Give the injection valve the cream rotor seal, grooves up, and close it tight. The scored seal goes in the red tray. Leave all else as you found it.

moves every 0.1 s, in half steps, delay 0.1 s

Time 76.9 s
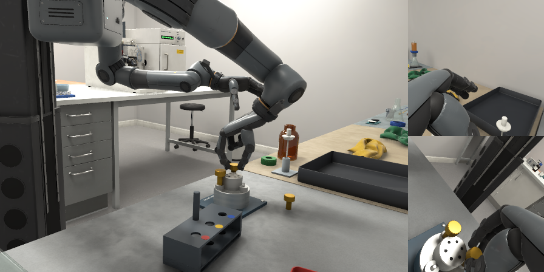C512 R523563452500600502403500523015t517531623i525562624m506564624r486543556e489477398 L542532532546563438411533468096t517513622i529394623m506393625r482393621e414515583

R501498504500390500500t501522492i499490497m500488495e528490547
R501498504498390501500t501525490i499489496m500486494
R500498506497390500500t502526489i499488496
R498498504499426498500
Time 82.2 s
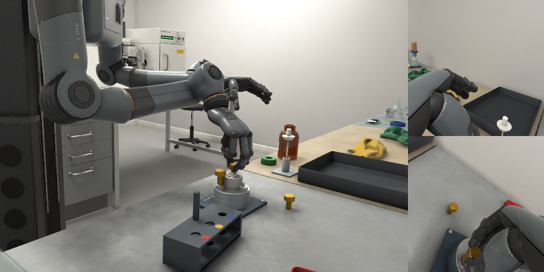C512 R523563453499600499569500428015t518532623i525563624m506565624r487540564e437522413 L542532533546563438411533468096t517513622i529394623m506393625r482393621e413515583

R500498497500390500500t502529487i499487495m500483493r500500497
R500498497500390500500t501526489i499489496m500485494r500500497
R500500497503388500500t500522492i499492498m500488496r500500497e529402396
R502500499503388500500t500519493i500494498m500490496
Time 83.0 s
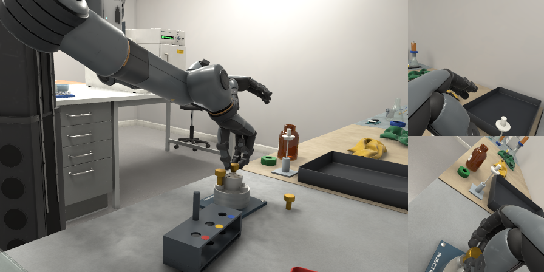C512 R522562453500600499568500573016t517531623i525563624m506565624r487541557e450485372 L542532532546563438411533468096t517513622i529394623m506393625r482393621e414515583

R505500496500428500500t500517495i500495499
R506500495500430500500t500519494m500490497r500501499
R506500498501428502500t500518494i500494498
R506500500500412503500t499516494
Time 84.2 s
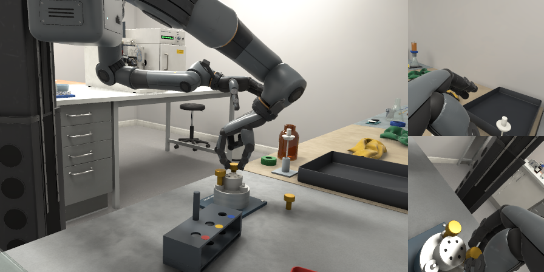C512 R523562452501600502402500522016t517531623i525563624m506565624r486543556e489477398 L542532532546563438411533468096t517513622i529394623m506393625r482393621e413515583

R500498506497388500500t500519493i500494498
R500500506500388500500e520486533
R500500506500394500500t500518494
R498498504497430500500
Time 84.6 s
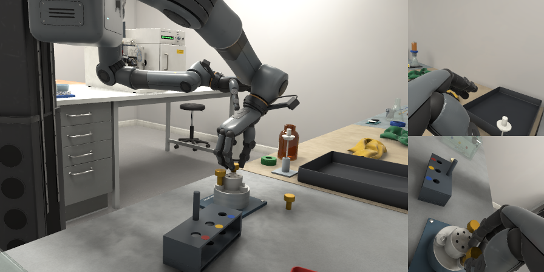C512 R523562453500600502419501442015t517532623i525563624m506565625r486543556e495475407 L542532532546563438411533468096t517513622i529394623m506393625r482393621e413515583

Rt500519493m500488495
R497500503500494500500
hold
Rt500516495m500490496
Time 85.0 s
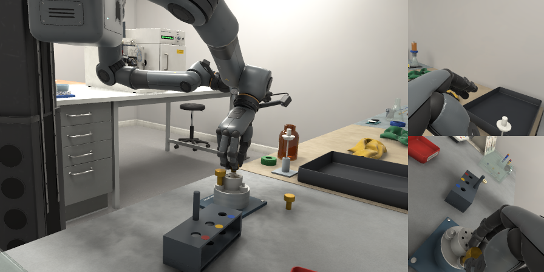C512 R523562453500600501440501420015t517532623i525563624m506565624r486543556e496474409 L542532532546563438411533468096t517513622i529394623m506393625r482393621e413515583

Rt500506499i500498500m500496499
R498498501500506500500t500499500i500501500m500501500
R497500500500538500500t500499500i500501500
R497500500500574500500t500499500i500502500m500502500
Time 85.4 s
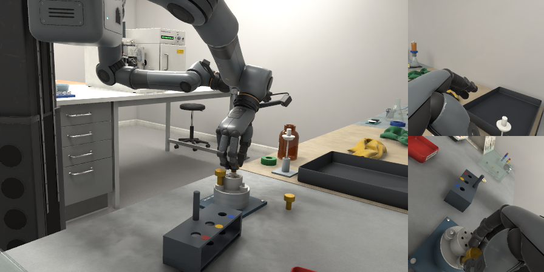C512 R523562453500600501436501423018t517530624i525564624m506566625r486543556e496474409 L542532532546563438411533468096t517513622i529394623m506393625r482393621e414515583

R497500500500596500500t500499500i500502500m500502500
R499500498500606500500t500499500i500502500e482508470
R500500497500608500500i500502500
R499500498500610500500t500499499i500501500
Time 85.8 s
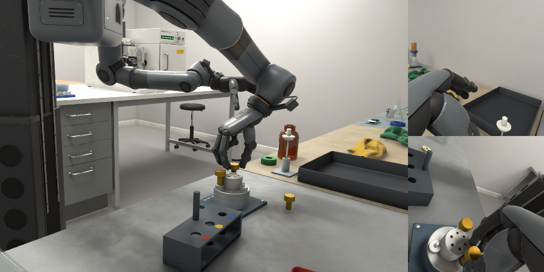C512 R523562453500600501401501486023t517528624i525567624m506568625r486543556e493476405 L542532532546563438411533468096t517513622i529394623m506393625r482393621e413515583

R497500497502610499500t500498500r500499502e461498436
R497500497502610499500t500498500r500498505
R497498500503610500500r500498506
R497500500503610500500t500499500i500501500r500499505e439486429
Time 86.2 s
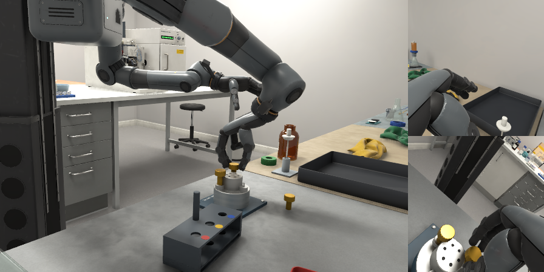C512 R523562453501600500423501564025t517526623i525567624m506568625r487541559e484476392 L542532532546563438411533468096t517513622i529394623m506393625r482393621e413515583

R498500501502608499500t500499500r500500505
R498500501499608498500r500500504
R498498501500596497500r500500503
R497498503502580499500i500500501r500500502
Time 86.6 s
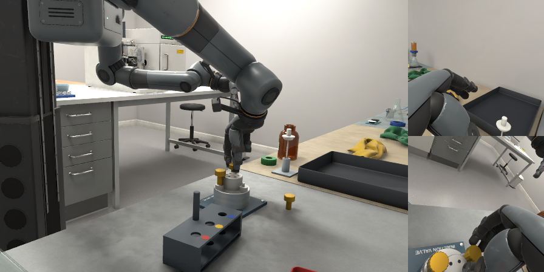C512 R523562452500600499494501600026t517525623i525568624m506568625r487540565e471472378 L542532532546563438411533468096t517513622i529394623m506393625r482393621e414515583

R497500503502570499500e452508475
R497500505502568499500e436542481
R497500505502568496500e420570490
R497500505500570497500
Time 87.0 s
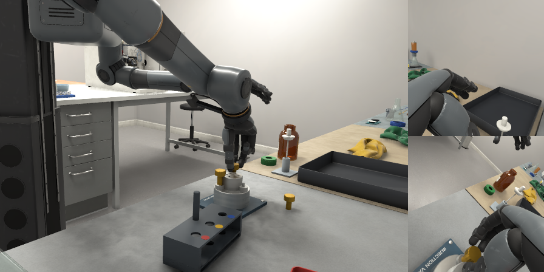C512 R523562453499600500547501588026t517525623i525568625m506568625r487540566e460474372 L542532532546563438411533468096t517513622i529394623m506393625r482393621e413515583

R498498507500582497500
R501498504497598497500
R501498502497608497500
R504498502499612496500
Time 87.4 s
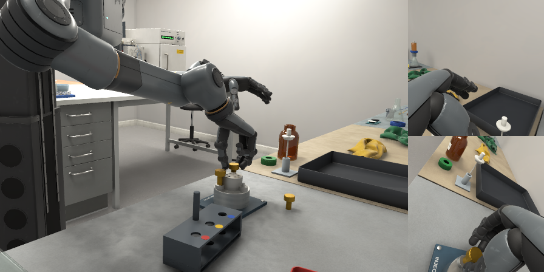C512 R522562453499600500592501540026t517525623i525568625m506568625r487541567e442495376 L542532532546563438411533468096t517513622i529394623m506393625r482393621e413515583

R504498502497612497500
R503498503497610500500e487584617
R503498503497610500500
R503498503496610498500e521552625
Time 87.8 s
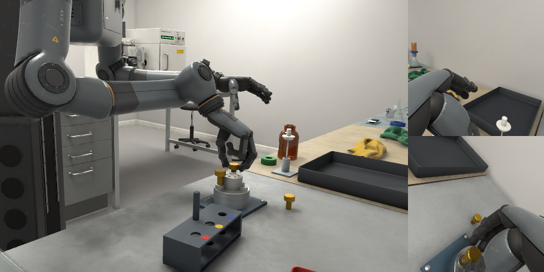C512 R523563452499600501591501459026t517525623i525568625m506568625r487541567e433516398 L542532532546563438411533468096t517513622i529394623m506393625r482393621e413515583

R501496504496578498500
R498496504497532500500
R498496501
hold
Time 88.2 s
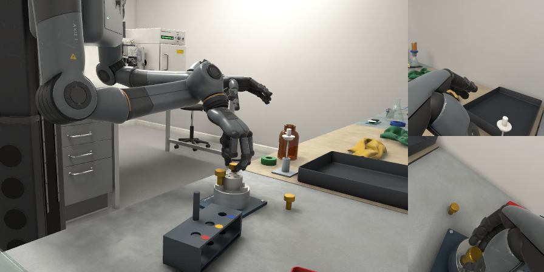C512 R523563453500600500563500422026t517525623i525568625m506568625r487541567e436523416 L542532533546563438411533468096t517513622i529394623m506393625r482393621e413515583

hold
hold
R501500502t500503500i500496500m500496500
R500500500500492500500t501506499i500495499m500497499
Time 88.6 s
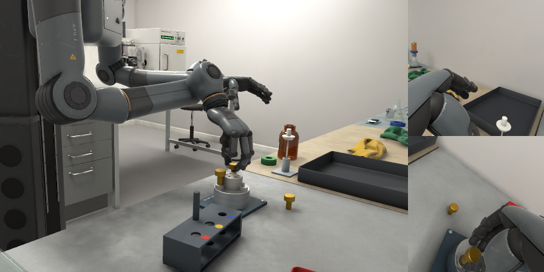C512 R523562453500600500563500423026t517526623i525568625m506568625r487541567e436523417 L542532532546563438411533468096t517513622i529394623m506393625r482393621e413515583

R499500498500458500500t502524493i499487496m500488496r500500498
R499500498500422500500t500502501i500499500m500499500r500499500e484470411
R499500498500402500500t500512497i499493499m500493498r500500499
R497500497502394499500t502526490i499487496m500487494r500500497e493436382
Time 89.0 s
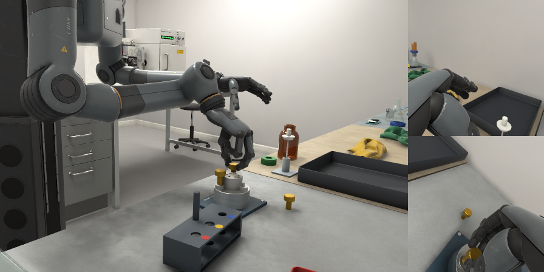C512 R523562453500600499588500453018t518530624i525563624m506565624r487540566e434520407 L542532533546563438411533468096t517513622i529394623m506393625r482393621e413515583

R497500497502390499500t503531486i499485494m500484493
R500500497500388500500t501522491i499490496m500489495r500500497
R500500497501388502500t500514495i500494498m500492497r500500497e556390406
R500500497501392502500t499509497i500497499m500495498
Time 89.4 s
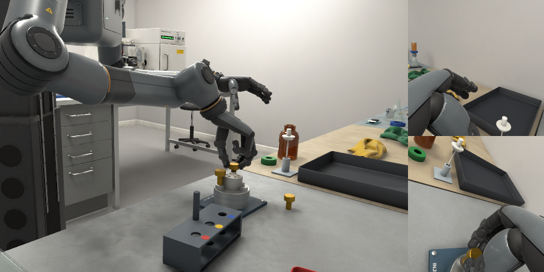C512 R522562453500600499594500534015t518531623i525561624m506564624r487540562e436504383 L542532532546563438411533468096t517513622i529394623m506393625r482393621e413515583

R502500496503404500500t500507498i500499500m500496499r500500497
R503500495503416500500t500506499m500497499r500500497
R503500495500424500500t500508498m500496499
R503500495500426500500t500512497i500496499m500495498r500501498
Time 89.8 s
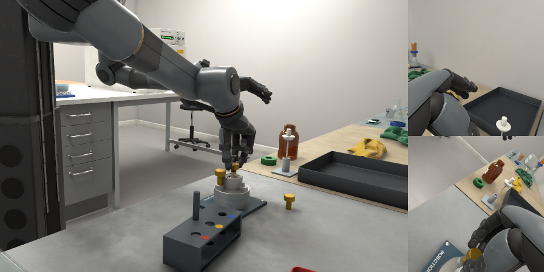C512 R522562453501600500550500587017t518530623i525562624m506565624r487540559e453481372 L542532532546563438411533468096t517513622i529394623m506393625r482393621e414515583

R506500495500426500500
R507500496498424501500t499513496i500494498m500493498r500501499
R506500498500408503500r500501499
R507500499501394502500
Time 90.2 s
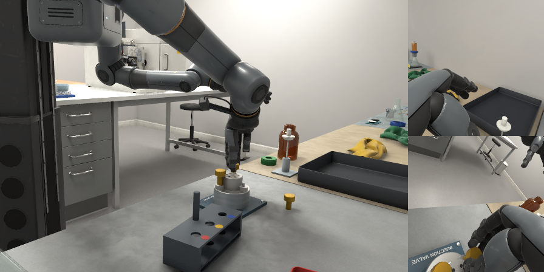C512 R522562453501600499495501600016t518531623i525562624m506565624r487542557e467472375 L542532532546563438411533468096t517513622i529394623m506393625r482393621e413515583

R506500500501390502500
R507500502500388500500
R505500503500388500500
R505500503498388501500e560504575
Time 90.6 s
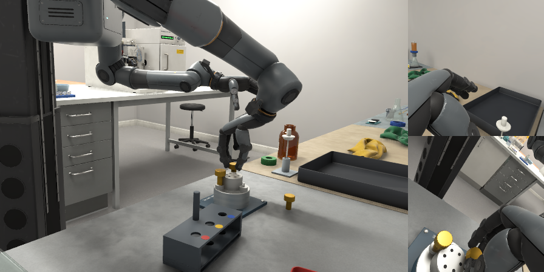C512 R522562452501600501423500564016t518531623i525562624m506565624r487542557e480477387 L542532532546563438411533468096t517513622i529394623m506393625r482393621e414515583

R504500505498388501500
R504498505500388500500
R502498506499390498500e533492553
R502500506499388498500
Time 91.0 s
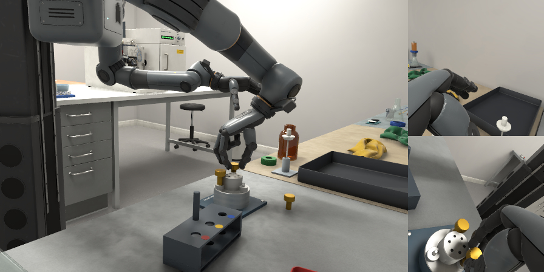C512 R523562452500600502401500486016t518531623i525562624m506565624r487542557e490478401 L542532532546563438411533468096t517513622i529394623m506393625r482393621e414515583

R501500507499388498500
R500498506497400500500t498511497i500495499r500501500
R498494504498438501500
R500488503e507486502
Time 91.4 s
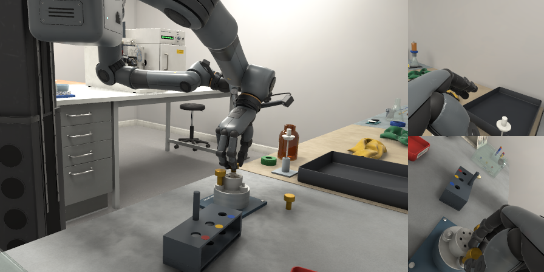C512 R523562453500600501437501422016t516531623i525562624m506565625r486543557e495475408 L542532532546563438411533468096t517513622i529394623m506393625r482393621e413515583

R501482502t501510497i500496499m500493497e507478499
R500476500t501508498i500498500m500494498e507472496
R500470500t501506499i500499500m500495498e508466493
R500470500t501505499i500499500e506472495
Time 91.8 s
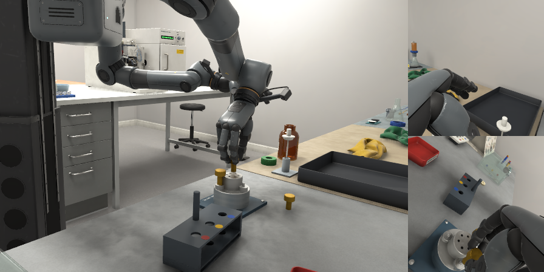C512 R523558453500600501440501420016t516530623i525561625m506565625r486543557e496471408 L542532532546563438411533468096t517513622i529394623m506393625r482393621e413515583

R500476500t501504500i500500499m500496499
R500484500t501503500m500497499r500499502
R500492500t500502499i500501500r500499503
Rt500502499r500498504
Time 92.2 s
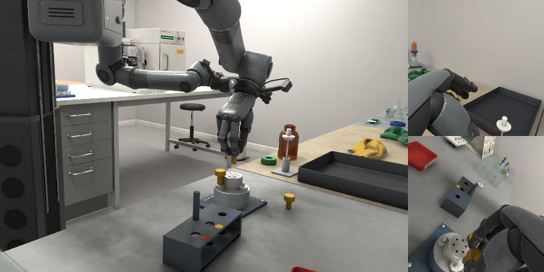C512 R523553453500600501440501420018t516529624i525562624m506565625r486543557e497467407 L542532532546563438411533468096t517513622i529394623m506393625r482393621e413515583

Rt500501499m500498499r500499503
Rt500504499i500499500m500497499r500499503
Rt501508498i500496499m500495498r500500501
Rt501513496i499494498m500493497r500501499
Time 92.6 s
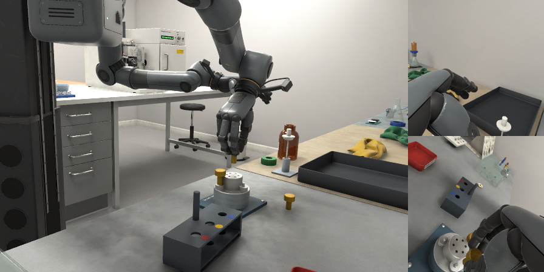C512 R523553453500600501440501420018t516529623i525563624m506565625r487541562e497467407 L542532532546563438411533468096t517513622i529394623m506393625r482393621e413515583

R499500498t502515496i499493498m500492497r500500497
Rt501514496r500500497
R497500500t502514496m500491497r500501497
Rr500501498
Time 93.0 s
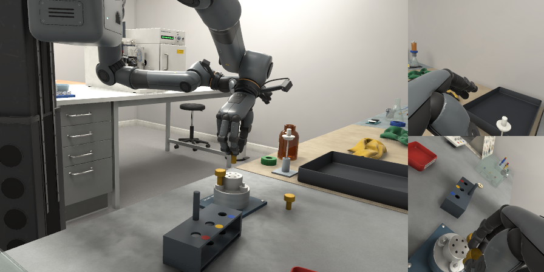C512 R523553453500600501440501420016t516530623i525561624m506565625r487541559e497467407 L542532532546563438411533468096t517513622i529394623m506393625r482393621e413515583

Rt501512497i500495499m500492497r500501498
Rt501509498i500497499m500494498
R510500494500518500500t501508498m500495498
R529500485500548500500t501506499i500499500m500496499
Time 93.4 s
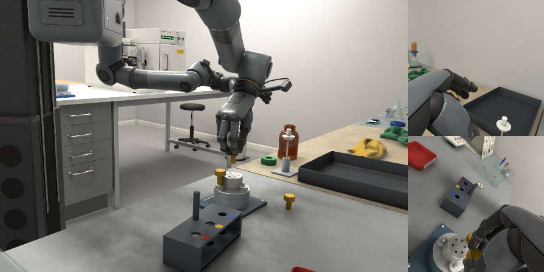C512 R523553453500600501439501421016t517530623i525561624m506565625r486543557e497467406 L542532532546563438411533468096t517513622i529394623m506393625r482393621e413515583

R544500478500574500500t501504499r500500501
R555500471500592500500i500499500m500497499
R558502469500602500500t500503500r500499502e496508498
R559502467500604500500t500502500i500500499r500499503e493506495
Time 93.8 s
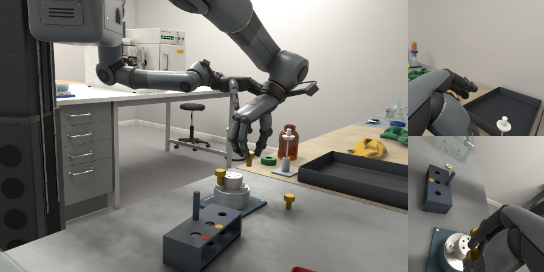C512 R533554448500600501405500469017t517529623i525562625m506565625r486542557e496470406 L542532532546563438411533468096t517513622i529394623m506393625r482393621e413515583

R558500469502604499500t500502500m500498499r500499503e494508490
R558500469499604498500t500502499i500501500r500499503e491506487
R560500469499604498500r500499503e490504482
R559502470502604499500t500504499i500499500e486504475
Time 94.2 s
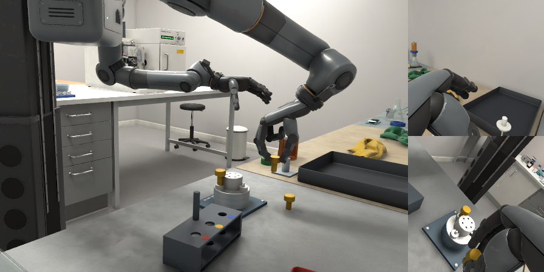C512 R546554441500600500412500547019t517528624i525562624m506565625r487541561e495471405 L542532532546563438411533468096t517513622i529394623m506393625r482393621e413515583

R557502472502604499500t500508498i500497499m500496498r500501500e484500466
R558502469499604498500t501512497i500495499m500494498r500501498
R557508472499602498500t501513496i500494498m500493497r500500497
R556518473500600497500r500500497
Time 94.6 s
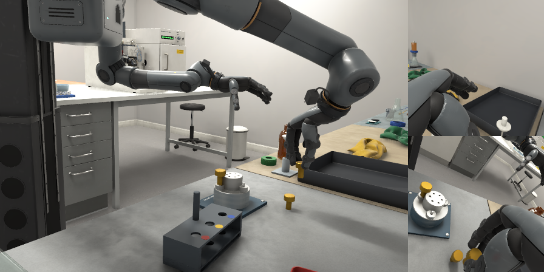C512 R559555434500600500472500596016t517530623i525561624m506565625r487541561e492471399 L542532532546563438411533468096t517513622i529394623m506393625r482393621e413515583

R543542479500578497500t501511497
R523570490500542497500t501510498i500496499m500493498r500501498e499530514
R510580499500516497500t501511497r500501498e509538537
R504572502t501512497e511540546
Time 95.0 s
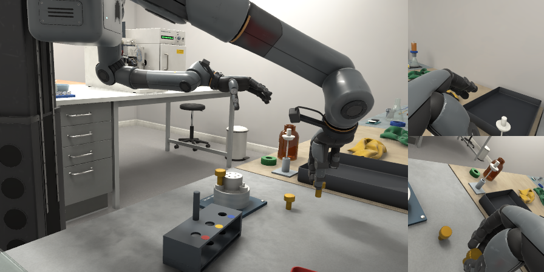C512 R567566430500600501520499598016t517530623i525561624m506565625r487542558e488475396 L542532532546563438411533468096t517513622i529394623m506393625r482393621e413515583

R498556501t501510497r500501499
R498540501t500507498i500497499m500494498
R500522500t500505499i500498500m500495498
R498508501t500504499i500499500m500496498r500500501
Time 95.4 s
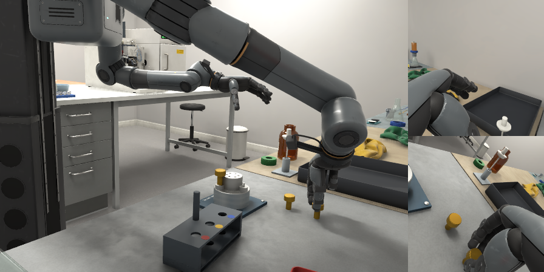C512 R567577431500600501520499598016t517530623i525561624m506565625r486543557e490483406 L542532532546563438411533468096t517513622i529394623m506393625r482393621e413515583

Rt500504499m500497499r500499502
R500504500
Rt500504499r500499502
Rt501505499
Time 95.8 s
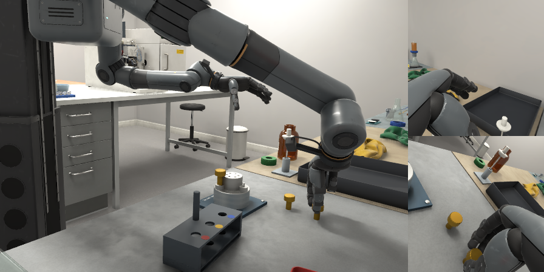C512 R567577430501600501521499598017t517529623i525561624m506564624r487542559e491483407 L542532532546563438411533468096t517513622i529394623m506393625r482393621e413515583

Rt501507499
Rt500503500m500498500
Rt499500500i500501500m500501500r500500499
Rt500498500
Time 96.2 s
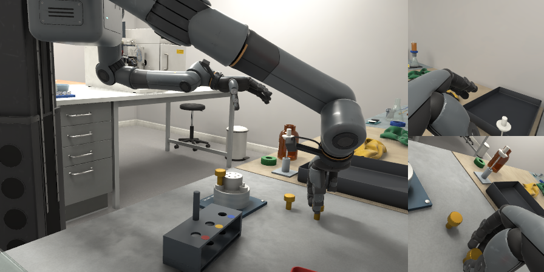C512 R567577430501600501520499598017t517529624i525561624m506565625r487542559e491483407 L542532532546563438411533468096t517513622i529394623m506393625r482393621e413515583

Rt500498500i500502500m500502500
Rt500497500i500503500m500502500
Rt500497500i500504500m500503500
Rt500495500i501508500m500505500r500499503
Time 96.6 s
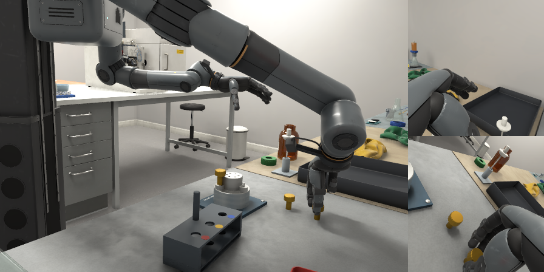C512 R567578430501600501520499598022t517526624i525564624m506567625r487542559e491484407 L542532532546563438411533468096t517513622i529394623m506393625r482393621e413515583

Rt500497500r500499505
Rt500498500r500499506
Rt500499500r500500505
R500484500
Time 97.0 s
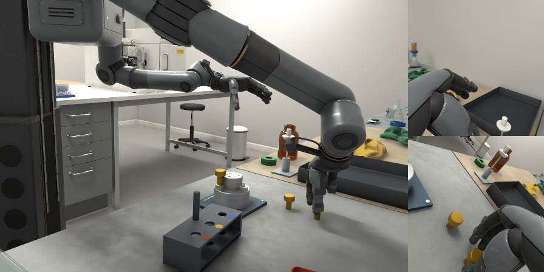C512 R567578431501600501520499598032t517523624i526571624m506571625r487540564e491484407 L542532532546563438411533468096t517513622i529394623m506393625r482393621e413515583

R500464500500502500500r500500502
R502444499500516500500i500501500
R499428498498538501500e472438413
R497426500500548500500e472424419
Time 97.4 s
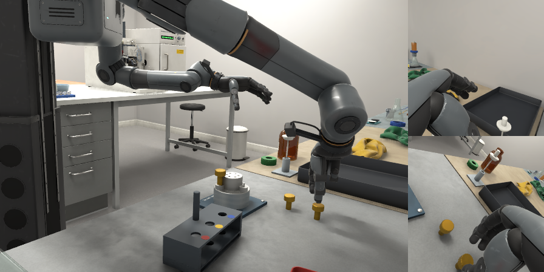C512 R568568431501600500529500596032t517522624i526571624m506572625r487540566e488479398 L542532532546563438411533468096t517513622i529394623m506393625r482393621e413515583

R488448505502542499500e477438443
R482476507501534502500
R481488506501530502500
R483490504500530500500
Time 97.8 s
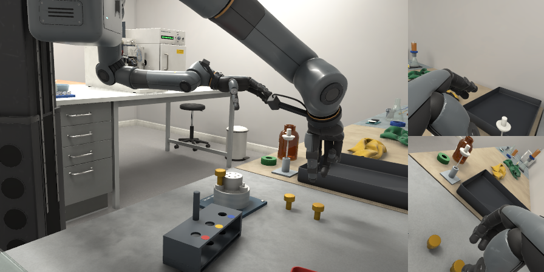C512 R565559431501600500556500583033t517522624i526572624m506572625r487540566e483465385 L542532532546563438411533468096t517513622i529394623m506393625r482393621e414515583

R483488504500530500500e498450489
R480488504500528500500e498456491
R481488506501528502500e483482483
R475494511503532500500
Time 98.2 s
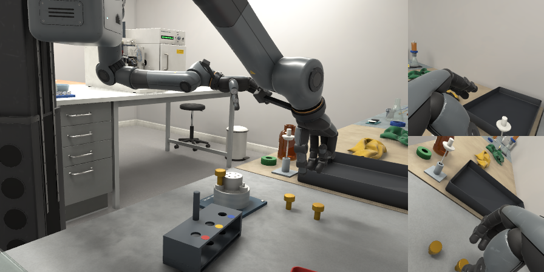C512 R561556432500600500573500569033t517522624i526572624m506572625r487540566e481456382 L542532532546563438411533468096t517513622i529394623m506393625r482393621e413515583

R467500510502536499500
R466500506500540500500
R467498505500540500500
R467498507500540497500
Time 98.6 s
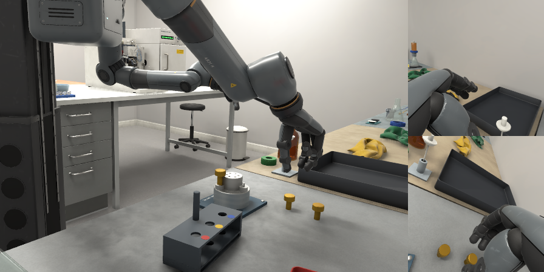C512 R554556434500600500589500546033t517522624i526572624m506572625r487540566e471463375 L542532532546563438411533468096t517513622i529394623m506393625r482393621e414515583

R458500510499548498500
R434502515500574500500
R415500521500596500500e470560505
R405498521500606500500e486566520
